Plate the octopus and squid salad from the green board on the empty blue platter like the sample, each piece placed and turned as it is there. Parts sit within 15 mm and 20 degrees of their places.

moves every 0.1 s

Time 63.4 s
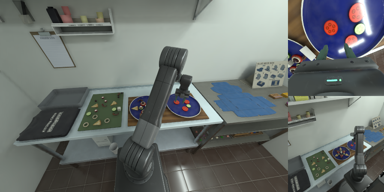C542 R575659405501600500594499465054e529541352 E493542

R436499497500513501500
R436499496500513500500
R436499496500513500500
R436499497500513501500
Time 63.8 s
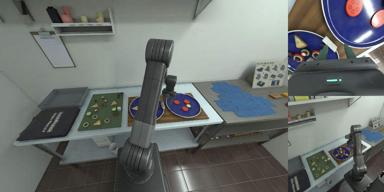C542 R547659403501600500585499447054e514533350 E493542

R436499497500513501500
R436499497500513500500
R436499496500513500500
R437499497500513501500
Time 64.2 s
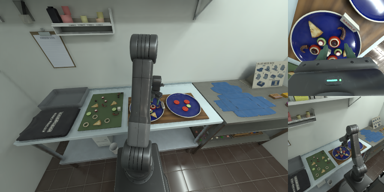C542 R519659402501600500572499431054e499529347 E493542

R437500497500513501500
R436500497501513501500
R436499497501513501500
R437499497500513501500
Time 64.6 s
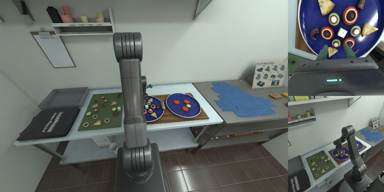C542 R490659401500600500557500418054e484527345 E493542

R437500497500513500500
R437500497500513500500
R437499497500513501500
R437499497500512501500
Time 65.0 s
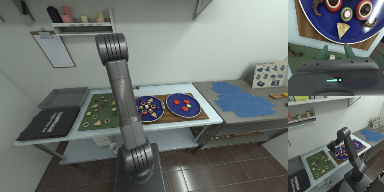C542 R462659400501600500540500408054e470528342 E493542

R437501497500510501500
R437505498500507501500
R440510498500505501500
R451519498
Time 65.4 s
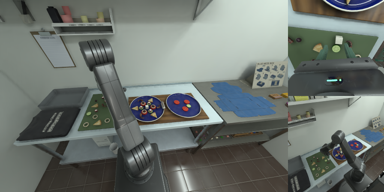C542 R435663399501600500530500405054e456532342 E493542

R464526498
R480525499
R494520499
R501511499
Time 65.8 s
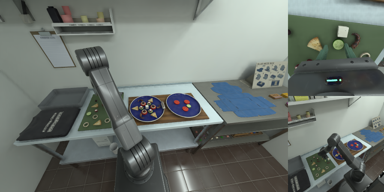C542 R428673398500600500530500405054e447540346 E493542

hold
R501499500
hold
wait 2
R502500499
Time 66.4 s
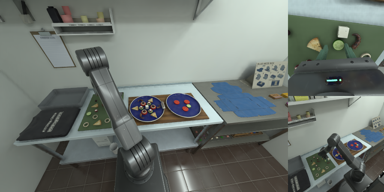C542 R428673399500600500530500405054e447540346 E493542

R503500499
hold
hold
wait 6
R502501495
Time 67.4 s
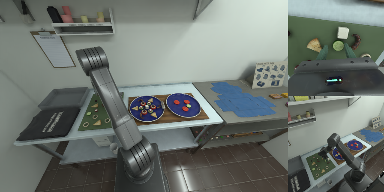C542 R428673399500600500530500405054e447540346 E493542

R502502491
R501504493
R501506497
R501506500
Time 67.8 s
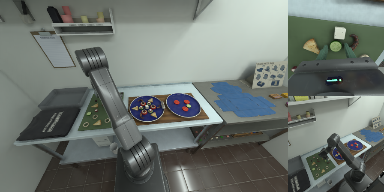C542 R428675396500600500530500405054e446541346 E493542

R501505500
R501502499
hold
R501499499500500500497
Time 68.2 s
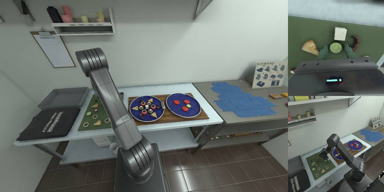C542 R429677396500600500530500405054e445542347 E493542

R501499499500500500496
hold
hold
hold
R501499499500500500497
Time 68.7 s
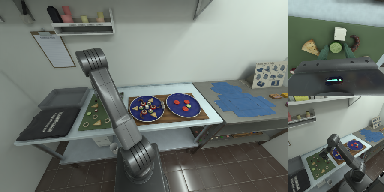C542 R429677396500600500530500405050e445542347 E493542

hold
R500499500500500500497
hold
R501500499500500500497
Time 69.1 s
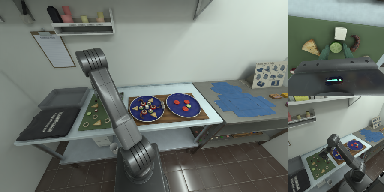C542 R428677396500600500530500405044e445542347 E493542

hold
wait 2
R501499499500500500497
R501499499500500500496
R501499499501500500508
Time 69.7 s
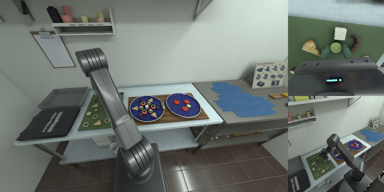C542 R428677396500600500530500405041e445542347 E493542

hold
R501499499500500500508
hold
R501500500
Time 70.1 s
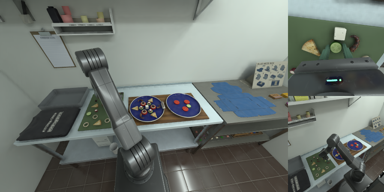C542 R429677396501600500530500405041e445542347 E493542

hold
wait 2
R501493499
R501485499
R503474499500500501500
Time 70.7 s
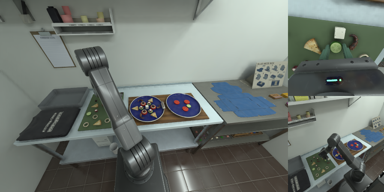C542 R429673396500600500530500405041e447540345 E493542

R508467500
R524467503
R541473506
R554483509
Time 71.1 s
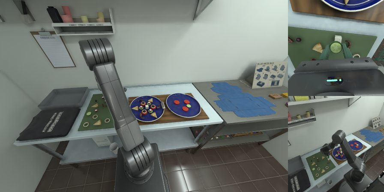C542 R441660399499600500530500405041e457531341 E493542

R561493509
R562498510
R562499510
R563499510
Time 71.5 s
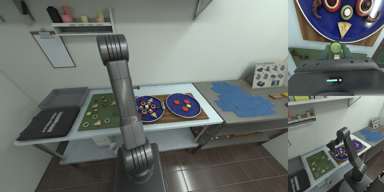C542 R469659403499600500530500405041e470529344 E493542

R563500509
R562500509
R562500510
R562499510
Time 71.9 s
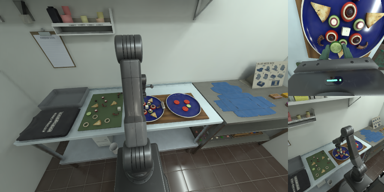C542 R496659408499600500530500405041e484530348 E493542

R562499510
R562500510
R562500510
R562500510
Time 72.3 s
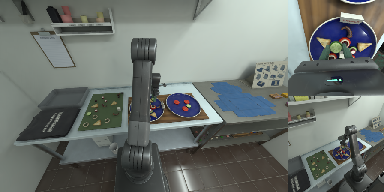C542 R524659413499600500530500405041e498533353 E493542

R561499510
R561499510
R561499510
R561501510
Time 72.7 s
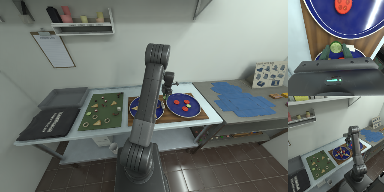C542 R552659418499600500530500405041e513539357 E493542

R561502509
R561503509
R559505509
R553506509
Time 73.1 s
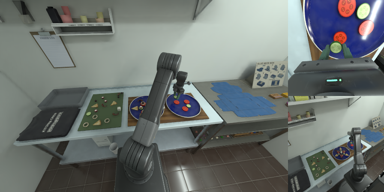C542 R578661423499600500530500405041e528550362 E493542

R546505508
R534503505
R522502502
R510500501
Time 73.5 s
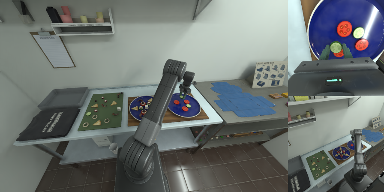C542 R592663425499600500530500405041e537559364 E493542

hold
hold
hold
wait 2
R498499499
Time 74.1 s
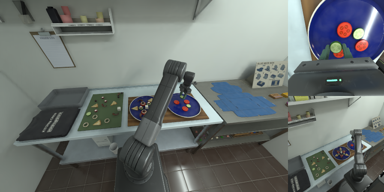C542 R592663425500600500530500405041e538560364 E493542

R497498499
hold
hold
hold
R499512499
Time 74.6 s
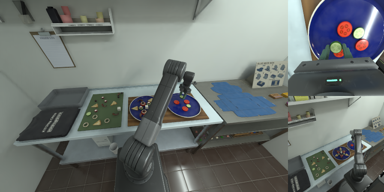C542 R592663425500600500530500405041e537560364 E493542

R499523499
R499523499
R500517499
R499512498
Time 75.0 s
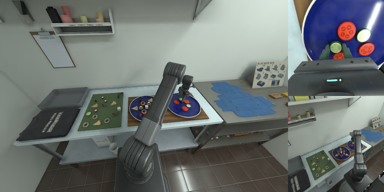C542 R592672425500600500530500405041e539565367 E493542

R499507498501500500510
R499503499500500500509
hold
hold
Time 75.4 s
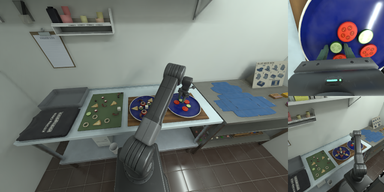C542 R592675425500600500530500405051e539566367 E493542

hold
hold
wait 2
R499493499
R498485499501500499500
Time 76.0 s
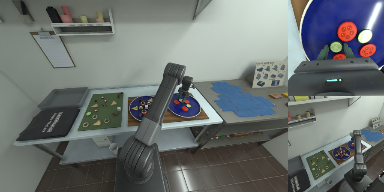C542 R592673425500600500530500405050e539565367 E493542

R495474498
R489467497500500500503
R471470494500498500500
R453479490500495500500
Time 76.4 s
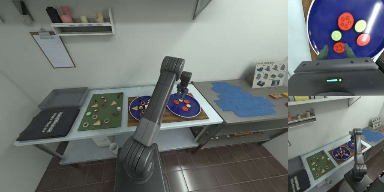C542 R582661423500600501532500405053e533555363 E493542

R441488488500491500500
R438495487500489500500
R437498487500488500500
R437499488499487500500
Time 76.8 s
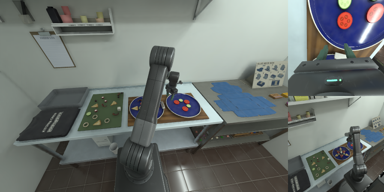C542 R555659418501600501548500412053e518542358 E493542

R437499488499486501500
R437500487500486501500
R436499487500487500500
R436499487500487500500
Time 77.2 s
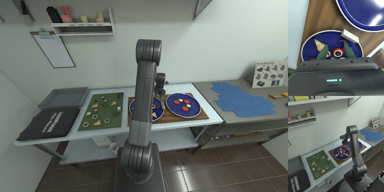C542 R527659413501600500566500424053e503534354 E493542

R437499487500487501500
R437499487500487501500
R437499488500487500500
R437500488500486500500
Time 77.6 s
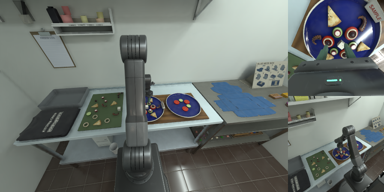C542 R499659407501600500580500439053e489530349 E493542

R437500488500486501500
R437499487500487501500
R438499487500487500500
R438499488500487500500
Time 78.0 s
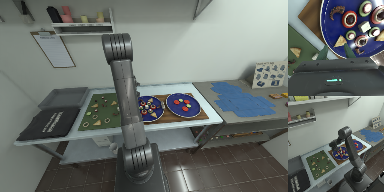C542 R472659402501600501590499457053e475528344 E493542

R437500488500487501500
R437500487500486501500
R438500487500486501500
R438499488500487501500
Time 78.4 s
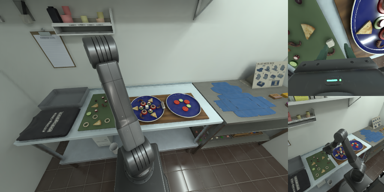C542 R444659396501600501597500477053e461529340 E493542

R438499489500487501500
R438500488499487500500
R438500488499487500500
R438499488500487501500
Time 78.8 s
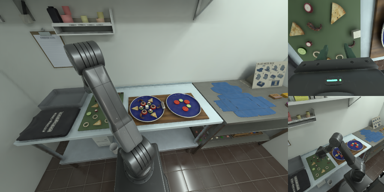C542 R415660391501600500600499497053e447533336 E493542

R438499487500487501500
R439500487500489501500
R439504488500492501500
R441510488500495501500
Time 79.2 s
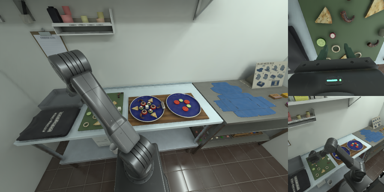C542 R388661386501600500599499512053e433540332 E493542

R452519490
R465526493
R481526496
R494521498
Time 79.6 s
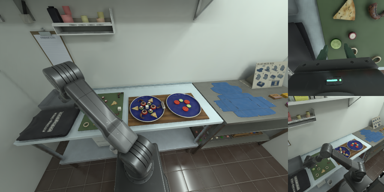C542 R374672383501600500599499513053e422550332 E493542

R501510499
R502502500
R501499500
hold
hold
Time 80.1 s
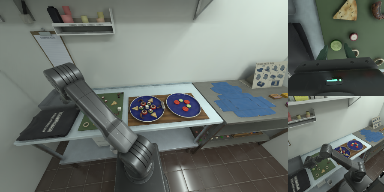C542 R374674383500600500599500513053e421552333 E493542

hold
R503499499
hold
hold
hold
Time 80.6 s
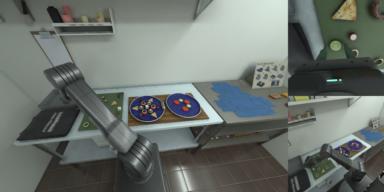C542 R375674383500600500599500513053e421552333 E493542

R502504499
R501508499
R501508499
R501504499
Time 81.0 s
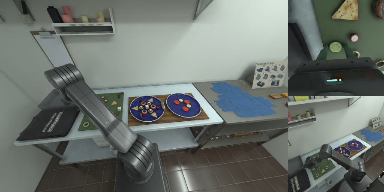C542 R375677383500600500599500513053e420553334 E493542

R501502499
hold
R501500500500500500497
hold
R501500500500500500496
hold
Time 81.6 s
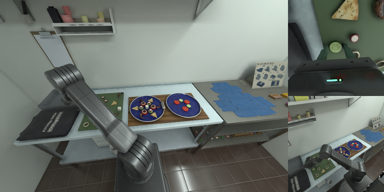C542 R375677383500600500599500513049e420554334 E493542

hold
R501500499501500500497
hold
R501500499500500500497
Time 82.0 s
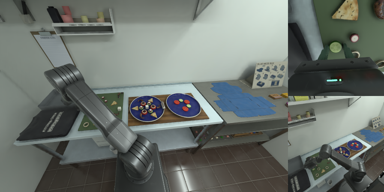C542 R375677383500600501599500513044e420553334 E493542

hold
R501500499500500500497
hold
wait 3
R501494499
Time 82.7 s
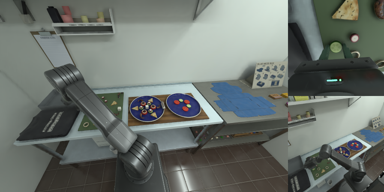C542 R375677383500600500599500513042e420553334 E493542

R502486499
R503474499500500500497
R508466500500500500496
R524466502500499500508
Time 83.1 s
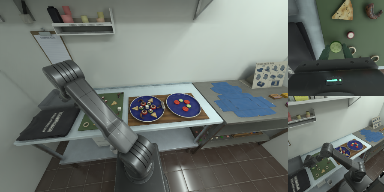C542 R376667383500600500599500513042e424547332 E493542

R542472503
R554483504500499500500
R561492505500498499508
R563497506500498499500
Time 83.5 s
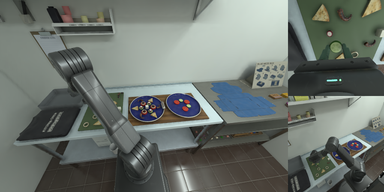C542 R398659385500600500599500516041e437536331 E493542

R563499506500498500500
R563499505500497500500
R564499505500497499500
R564499505500498499500
